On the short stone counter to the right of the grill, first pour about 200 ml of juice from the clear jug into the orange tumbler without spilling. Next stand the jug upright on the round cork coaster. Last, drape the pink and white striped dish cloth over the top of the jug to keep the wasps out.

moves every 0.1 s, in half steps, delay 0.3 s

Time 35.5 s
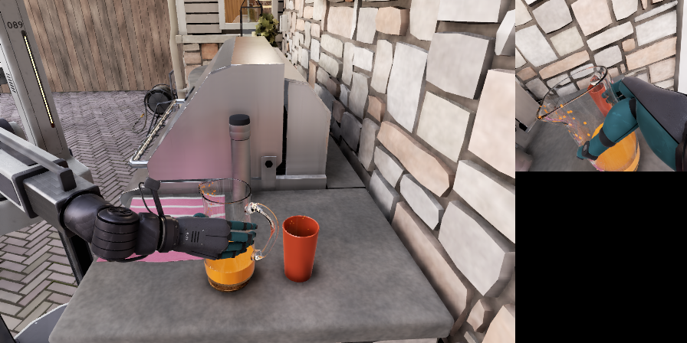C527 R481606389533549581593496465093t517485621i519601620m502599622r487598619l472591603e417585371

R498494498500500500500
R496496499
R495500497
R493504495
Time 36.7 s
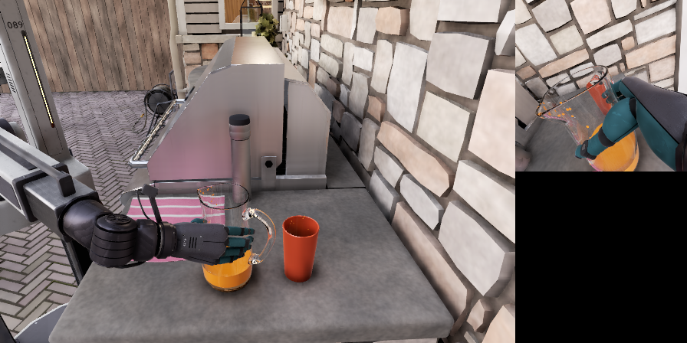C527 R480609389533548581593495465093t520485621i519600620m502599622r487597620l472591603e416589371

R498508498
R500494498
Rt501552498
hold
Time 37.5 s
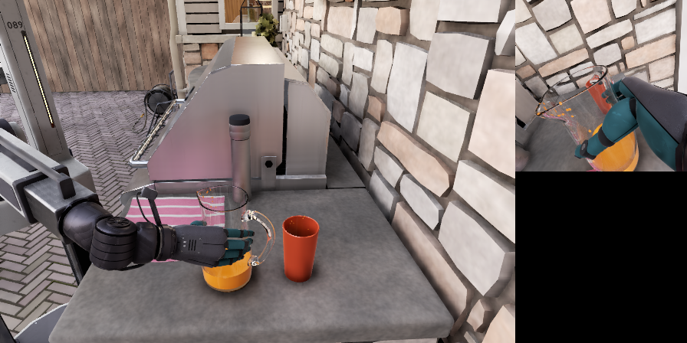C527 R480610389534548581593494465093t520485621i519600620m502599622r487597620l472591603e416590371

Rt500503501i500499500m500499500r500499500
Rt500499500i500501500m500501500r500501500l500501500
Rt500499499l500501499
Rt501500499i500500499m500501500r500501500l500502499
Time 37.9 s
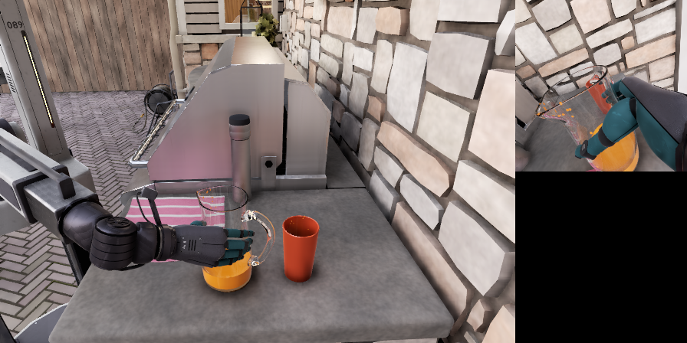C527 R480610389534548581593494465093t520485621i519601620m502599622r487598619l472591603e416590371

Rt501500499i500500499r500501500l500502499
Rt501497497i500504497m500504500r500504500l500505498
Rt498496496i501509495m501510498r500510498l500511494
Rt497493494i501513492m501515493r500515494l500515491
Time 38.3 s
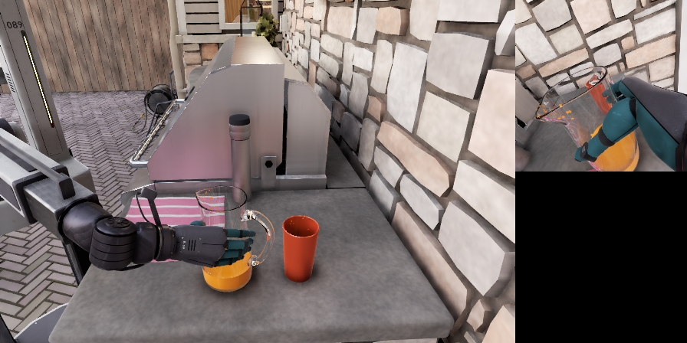C527 R479610389534548581593494465093t519482620i519604619m502600622r487599619l472592603e416590371

Rt495493496i501512492m502513492r500515492l499517488
Rt497496499i501508495m501509494
Rt499497499i501503498r501506496l499507494
Ri501499501l500502498
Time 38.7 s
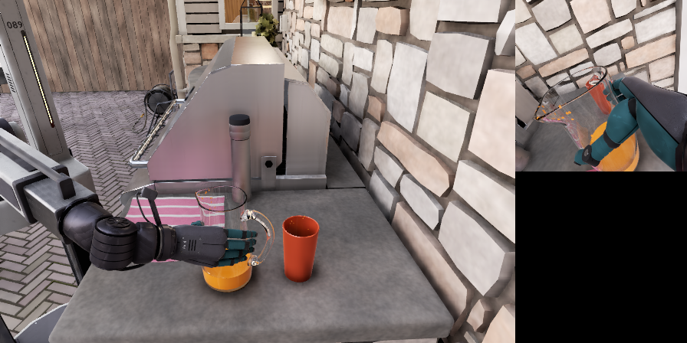C527 R480610389533548581593495465093t518478616i520611614m503610620r487608617l472603597e416590371

hold
Ri500499501
hold
hold
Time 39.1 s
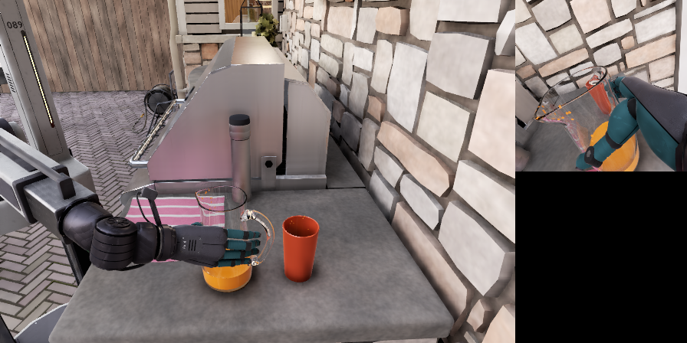C527 R480610389533548581593495465093t515476615i521619609m504618614r488619611l471615588e416590371

hold
hold
R501500496
R501502496
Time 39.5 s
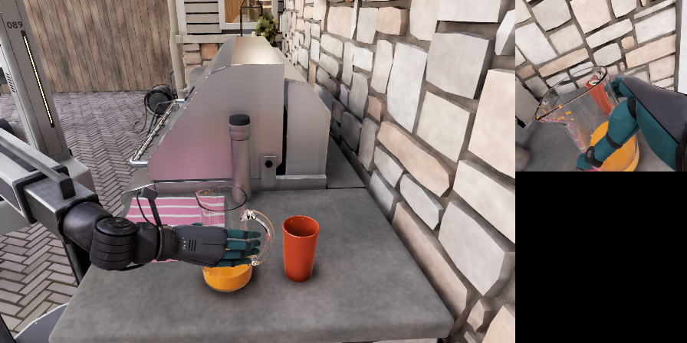C527 R480610389533548581593495465093t515475615i521618610m504619614r488619611l471615588e416590371

hold
hold
hold
R495490485
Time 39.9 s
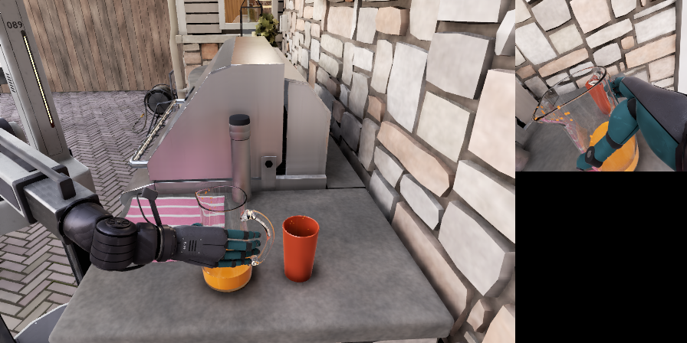C527 R480611389533548581593495465093t515475615i521618610m504619614r488619611l471615588e416590370

R488480472
R481468457
R480466451500500502500
R479482455503506514500
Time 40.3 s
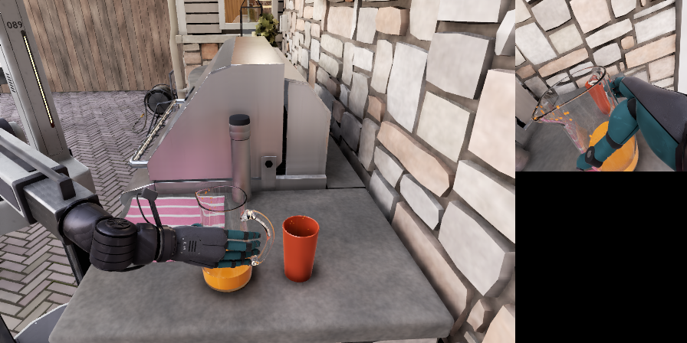C527 R479610388533548581593495465093t515475615i521618610m504619614r488619611l471615588e416590370

R481504467505512526500
R484510481504516532500
R484508491503516534500
R482504499501518535500
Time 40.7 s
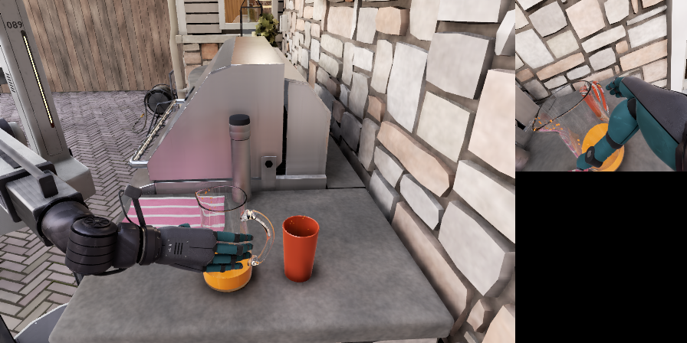C527 R475605379533549581593499463093t515475615i521618610m504619614r488619611l471615588e413584363

R483500505501518535500
R482498510500520533500
R482496512498522533500
R480496514498524531500
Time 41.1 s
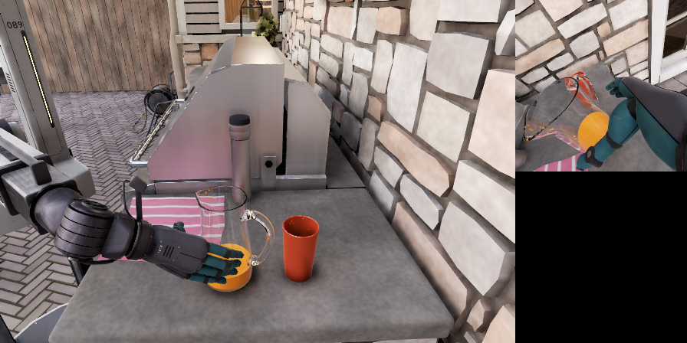C527 R472607377530555578585521452093t514475615i521618610m504619614r488619611l471615588e412578365

R481496516497524529500
R479496516496524529500
R479494516495526527500t500502501i500499501m500499501r500499501l500499501
R479494518493528526500t501506502i500495503m500495503r500495504l500496504
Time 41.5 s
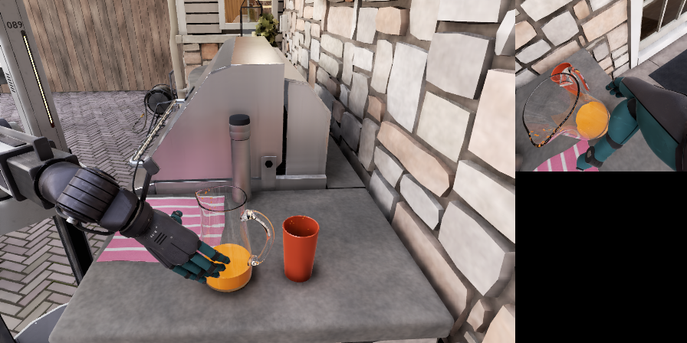C527 R468606379529562573569540439093t514475615i521618610m504619614r488619611l471615588e412570373

R478494521492528524500t501509504i500492506m500492506r500492506l500493506
R478496521492528524500t500511506i500490507m500490507r500489507l500491507
R476498521492528524500t500509505i500489506m500489506r500489505l501490507
R476498523490530522500i500489505m500489503r500489503l501491506
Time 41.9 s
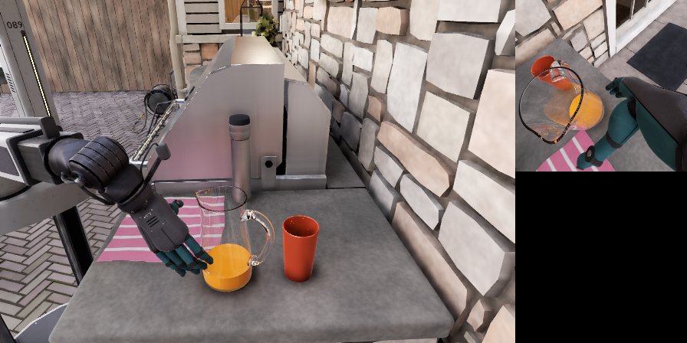C527 R463606383529571565546549426093t515477616i521616611m504617615r488618612l471613589e412563383

R474498523490530520500t500502500i500490503m500489501r499489501l501491505
R472502526487530519500t500501500i500491503m500494500r499494500l500493504
R472506526487530519500t500504500i500493502m500495500r500495500l500495503
R473506528485530517500t500507500i500496501m500496500r500496500
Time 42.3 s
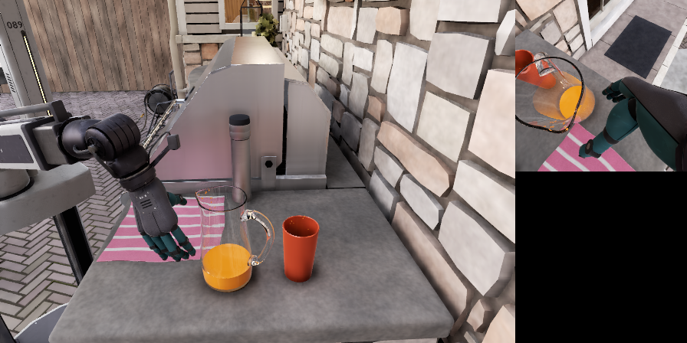C527 R458605387530579553520549415093t515488622i521603619m504604623r488605619l472602598e412559395

R471508528485530517500t500510500m500496500
R469512530483530516500t500506500
R470514532480528514500m500499500
R470516536478528514500t500503500
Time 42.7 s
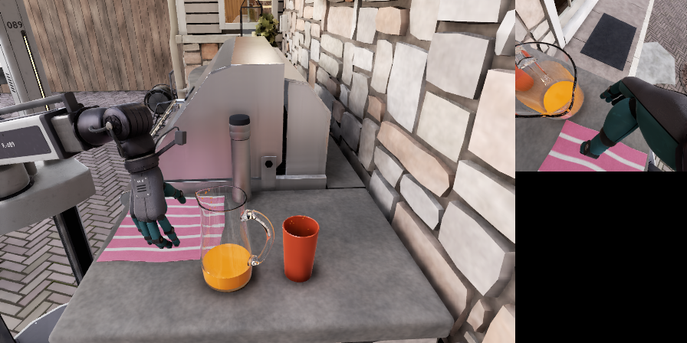C527 R452606393529588538494541409087t515493622i521594622m504597623r488597619l472595602e413558407

R471520538478528514500t500502500
R471524542476526513500
R475528548476520513500
R485542562484504513500
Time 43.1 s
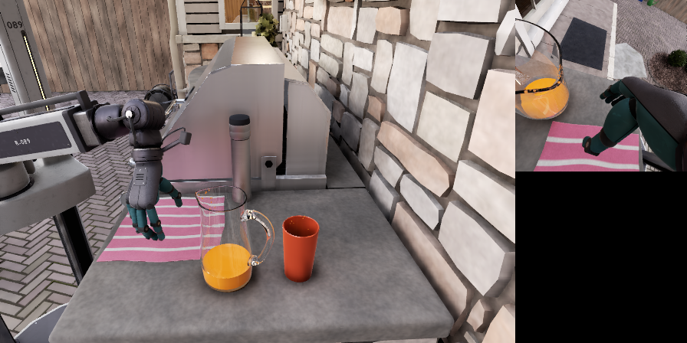C527 R445609399526595518470526408080t515499622i521594622m504594623r487595619l472594602e413561422

R496554574494488513500
R499564578501482516500
R496568572501482518500
R490566555501484516500
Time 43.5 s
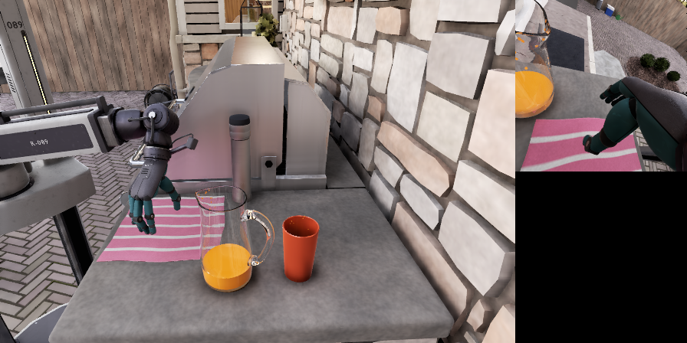C527 R440616410519598499457508410078t515501622i521594622m504594623r487595619l472594602e415569437

R483558536501490514500
R481546518502494512500
R483534505502498510500
R489518498
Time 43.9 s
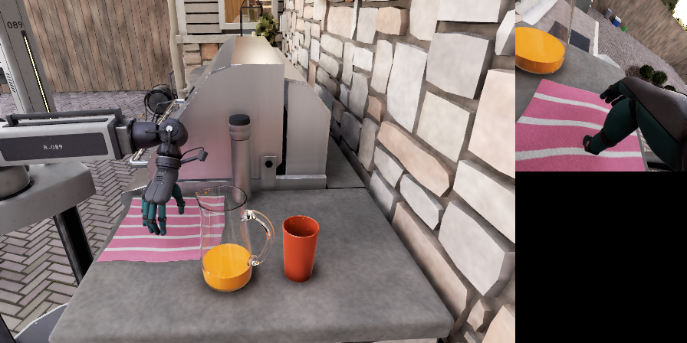C527 R438630425507600500468502405078t515501622i521594622m504594623r487595619l472594602e415580450

R495506497500500502500
hold
hold
R502500498
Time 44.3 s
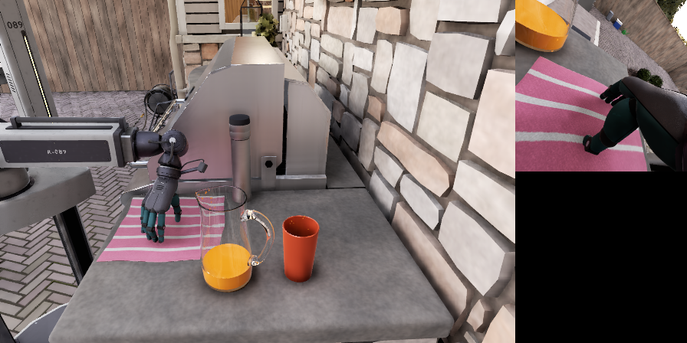C527 R435638428501600500470500405078t515501622i521594622m504594623r487595619l472594602e414587452

R502504498
R501508496
R499512496
R500512498
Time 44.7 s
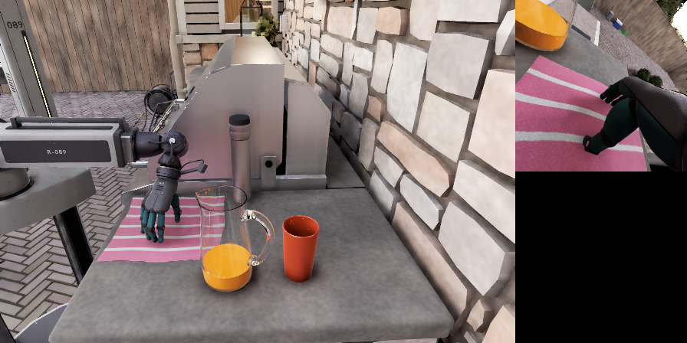C527 R435638428500600500470500405078t515501622i521594622m504594623r487595619l472594602e414587452

R500512498
R500512498
R500510498
R502500498
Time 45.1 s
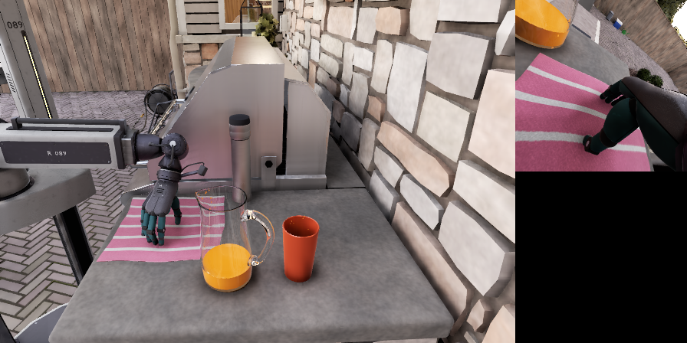C527 R435640428501600500470500405078t515501622i521594622m504594623r487595619l472594602e414588452

hold
R499500496
hold
hold
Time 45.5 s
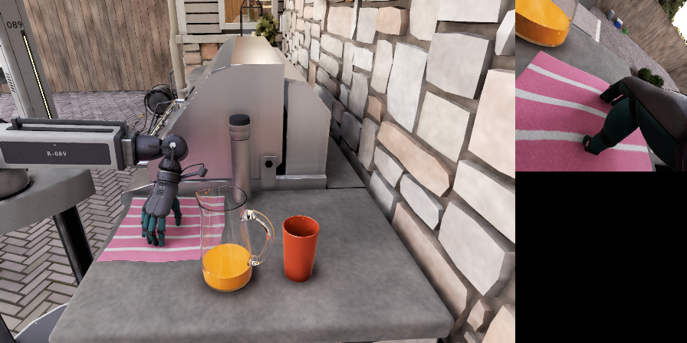C527 R435641428501600501470501405078t515501622i521594622m504595623r487595619l472594602e415589452

hold
Rt500502500i500490501m500497500r500497500l500498501
R502502498t500506500i500487501m500493500r500493500l500495502
Rt500509500i500485501m500490500r500490500l500493503
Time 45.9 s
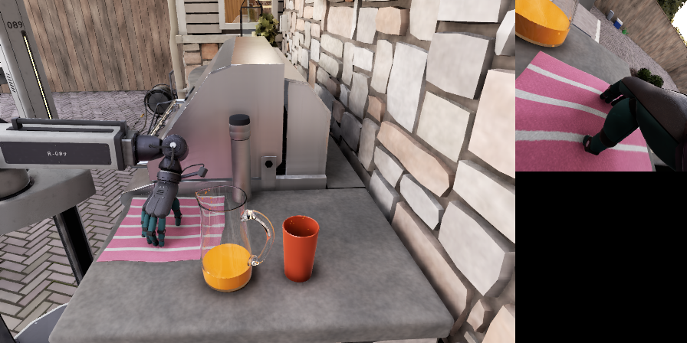C527 R435641428501600500470500405078t515501622i521594622m504594623r487595619l472594602e414589452

R500504498t500511500i500492500m500489500r500489500l500491503
Rt500511500i500494500m500489500r500489500l500490503
Rt500510500i500495500m500488500r500489500l500490502
Rt500508500m500495500r500495500l500496501
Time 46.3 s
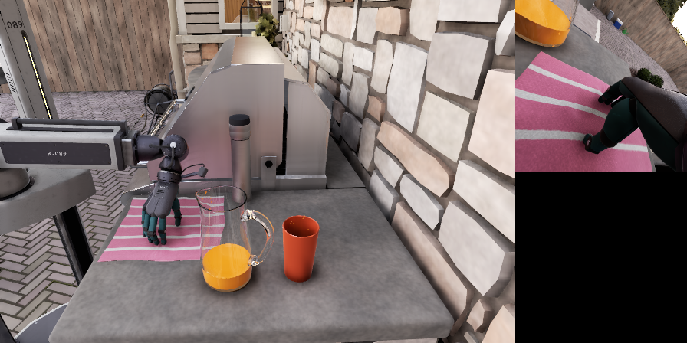C527 R435641428501600500470500405066t515504622i521582623m504589623r487589619l472590604e415589452

R501502496t500508500m500495500r500496500l501497501
Rt501500500i500499500m500499500r500497500l501497501
R500504498t502517497i500489499m500493499r500494500l500493501
R500504498t504533489i499479495m501488497r500494500l500492501
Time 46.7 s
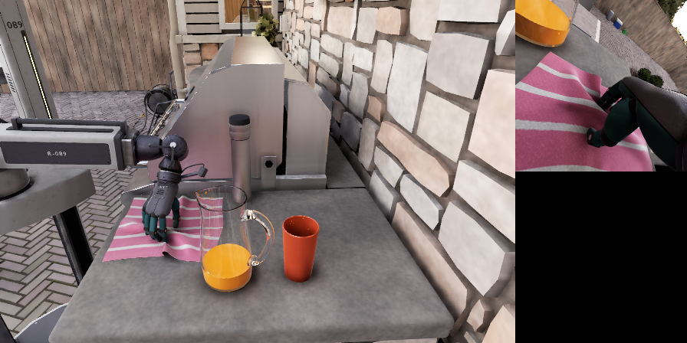C527 R435641428501600500470500405047t515514622i521574623m504577623r487576619l472579607e414589452

Rt505541483i499475493m501486496r500495500
Rt503532485i499479493m500486497r500494500l500494500
Rt502517492i500484495m500489498r500492500l500492500
R500500498t502516492i500482495m500491499r500491500l500491500
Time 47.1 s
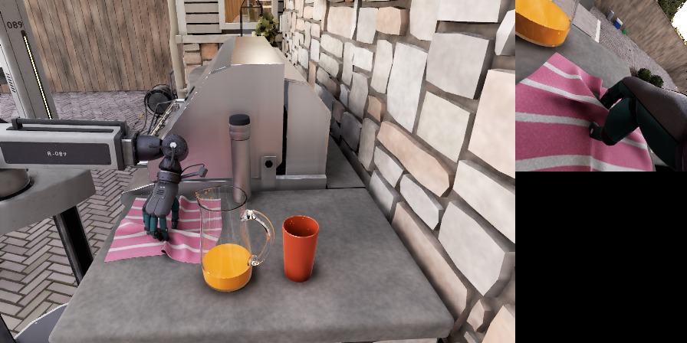C527 R435641428500600500470500405022t516530619i521564622m504570621r487571619l472573608e414589452

R500502498t503517491i500479493m500492499r500491500l500491500
Rt503519489i499477491m500492499r500492500l500492499
Rt504522487i500475489m500490498r500492500l500492499
R501504496t503524486i498474488m501490497r500493500l500493499
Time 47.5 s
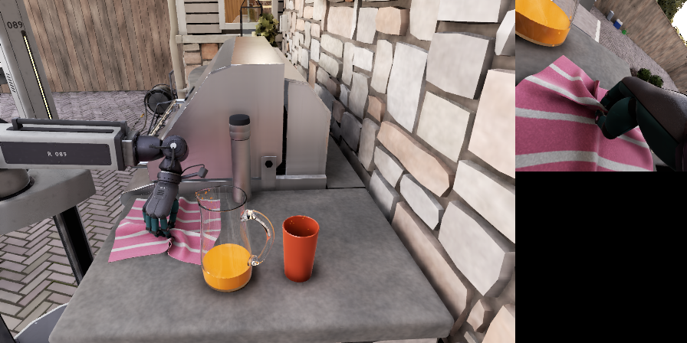C527 R435641428501600500470500405000t517547614i520557621m504556619r487562619l472564608e414589452

Rt503525486i497474488m501490497r500494500l500495499
R500504498t504525485i498473487r500496500l501497499
Ri498472487m501490496r500497500l501498499
Rt504526484m501490495
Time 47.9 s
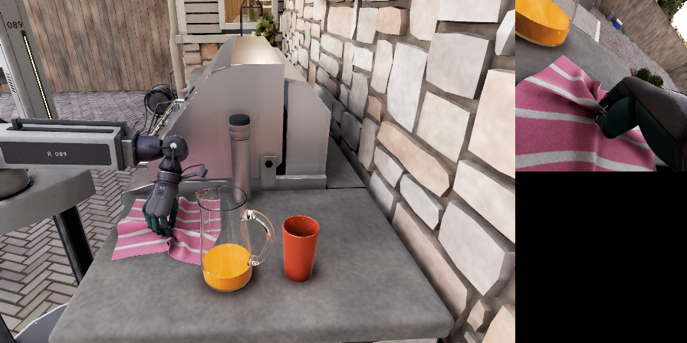C527 R435641428501600500470500405000t517546615i521557622m504552620r487553619l472554607e414590452

Rl500499500
hold
hold
hold
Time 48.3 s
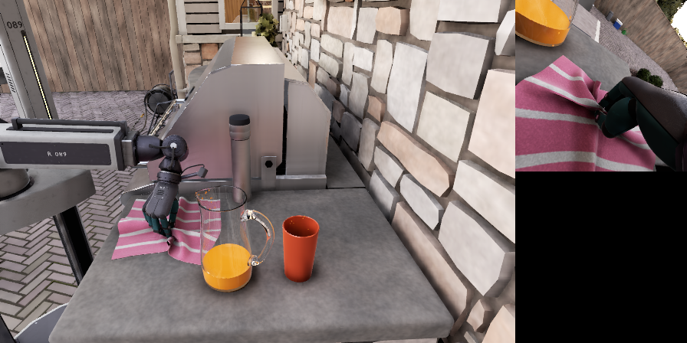C527 R434641428500600500470500405000t518546616i521557622m506551621r487548620l473550606e415590452

hold
hold
hold
hold
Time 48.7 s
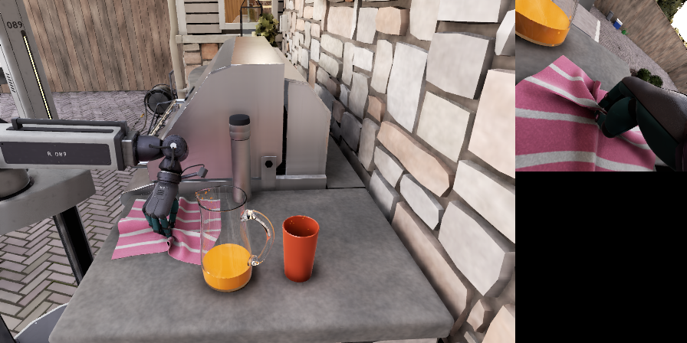C527 R434641428500600500470500405000t518546616i521557622m506552621r487548620l472550606e415590452

hold
hold
hold
hold
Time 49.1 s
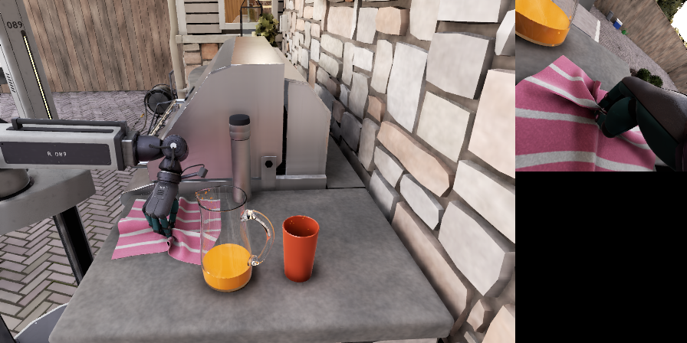C527 R434641428500600500470500405000t518546616i521557622m506551621r487548620l472550606e415590452

hold
hold
hold
hold
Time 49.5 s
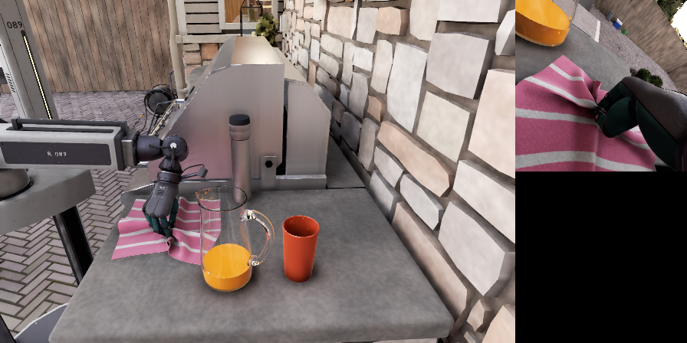C527 R434641428500600500470500405000t518546616i521557622m506551621r487548620l472550606e415590452

Rt503527483
Rm499490495
hold
hold
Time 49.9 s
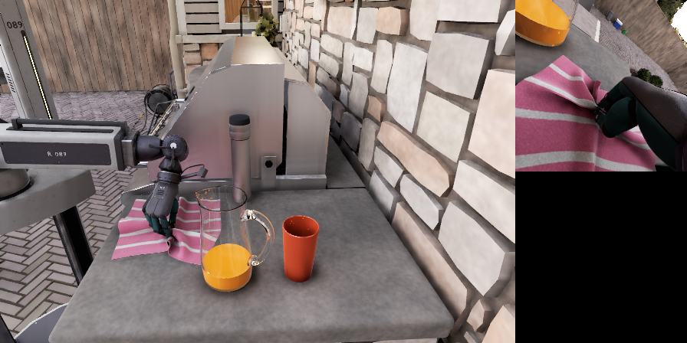C527 R434641428500600500470500405000t518546616i521557622m506551621r487548620l472550606e415590452

Ri498471486
hold
hold
R502490498
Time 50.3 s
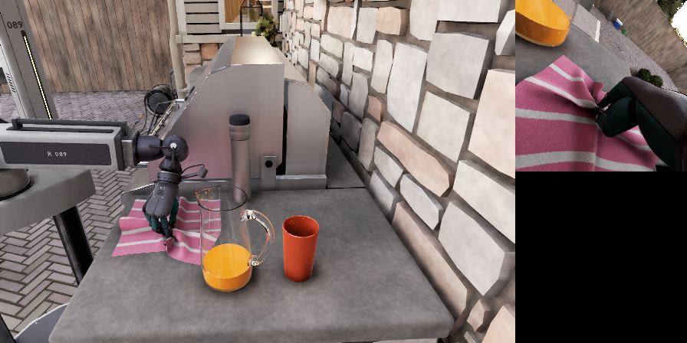C527 R435641428500600500470500405000t518547616i521557622m502549620r487548620l472550606e415590452

R504478497
R506462497m502492496
R508448498t503527482
R514430499
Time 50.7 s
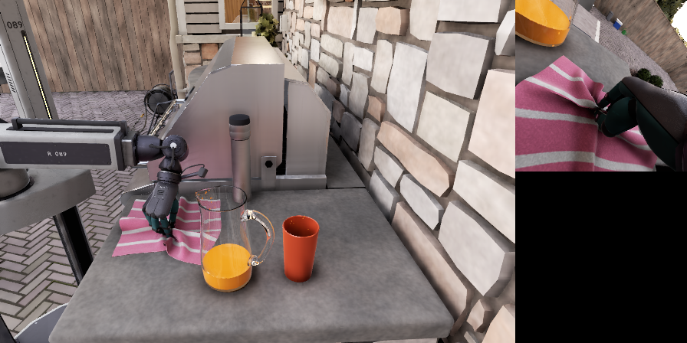C527 R435641428501600500470500405000t518547616i521557622m502549620r487548620l472550606e415589452

R518420499500500498500
R524414499499498494500
R528408499499496494500
R533410500499494494500
